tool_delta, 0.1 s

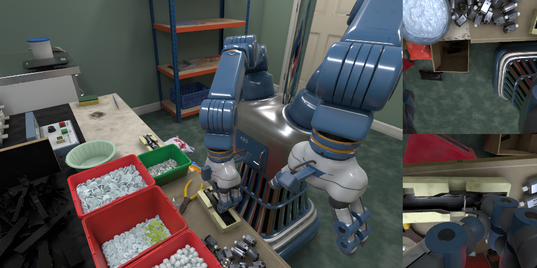R 49 443 418, 6 99 -12, 46 -14 -88, 0, tips 0 7 109, 13 21 120, -16 22 120. L 179 301 264, 0 100 0, -55 0 83, 115, tips 0 72 116, 15 -71 117, -15 -71 117. Camera 510, 0 52 85, 100 1 0

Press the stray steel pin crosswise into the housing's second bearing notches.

R500500500500500500500t500495504i503506477m500504475
